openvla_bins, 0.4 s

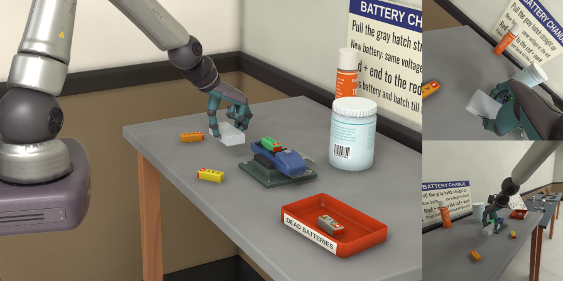R 39 -27 1652, 1 93 37, 90 -17 41, 41, tips 15 18 124, 24 74 125, 6 74 125, -10 42 56, -22 41 51. Base. Camera 1633, -1 -93 -37

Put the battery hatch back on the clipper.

175 120 96 128 128 129 70 128 128 128 128 128 128 128 128 128 128 128 128 128 128 128 128 128 128
